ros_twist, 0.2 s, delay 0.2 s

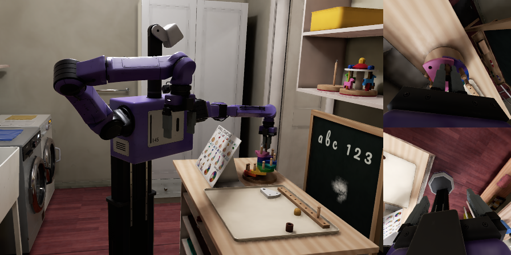R 385 -177 1258, 0 0 -100, 0 -100 0, 94. L 110 823 981, 0 -1 -100, 99 16 0, 14. Base. Camera 1172 -946 1505, -68 71 -21, 72 69 3

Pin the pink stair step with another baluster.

right_twist: {linear: {x: 0.000, y: 0.000, z: 0.000}, angular: {x: 0.00, y: 0.00, z: 0.00}}
right_gripper: {position: 0.094}
left_twist: {linear: {x: 0.000, y: 0.000, z: -0.012}, angular: {x: 0.00, y: 0.00, z: 0.00}}
left_gripper: {position: 0.000}
cmd_vel: {linear: {x: 0.000, y: 0.000}, angular: {z: 0.00}}
